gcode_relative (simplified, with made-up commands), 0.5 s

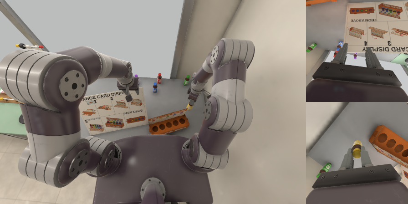R 399 -285 170, -6 -12 -99, -80 59 -2, 25. L 394 100 314, 21 -2 -98, 5 100 -1, 54. Base. Camera 9 -3 864, 50 -2 -87, -4 -100 0

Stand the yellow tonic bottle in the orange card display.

T1 G91 G1 X-88.5 Y16.1 Z19.8 A0.4 B0.0 C-12.0 S11.7
T2 G91 G1 X-0.2 Y-0.6 Z0.1
